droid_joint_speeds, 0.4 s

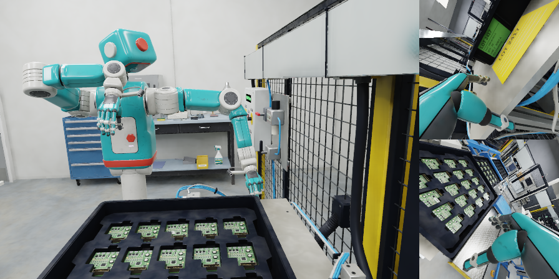R joints 112 11 -86 111 -104 96 -81, 297 48 269, 0 0 -100, 100 0 0, 63, tips 10 -8 81, 14 69 82, 3 70 83, -8 70 80, -19 69 68. L joints 77 100 -141 88 77 28 5, 193 429 10, 26 10 -96, -96 0 -26, 63, tips 10 8 81, 15 -69 82, 4 -70 83, -6 -27 44, -14 -26 39. Torso joints 566. Camera 1040 283 389, -98 1 -21, 2 100 -3

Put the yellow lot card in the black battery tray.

[-0.01, 0.00, 0.00, 0.00, -0.01, 0.01, 0.00, 0.00, 0.000, 0.000, 0.000, 0.000, 0.000, 0.000, 0.000, 0.000, 0.000, 0.000, 0.000, 0.000, 0.000, 0.000, 0.000, -0.35, 0.12, 0.72, 0.39, 0.71, -0.79, -0.76, 0.00, 0.000, 0.000, 0.000, 0.000, 0.000, 0.000, 0.000, 0.000, 0.000, 0.000, 0.000, 0.000, 0.000, 0.000, 0.000, 0.001]
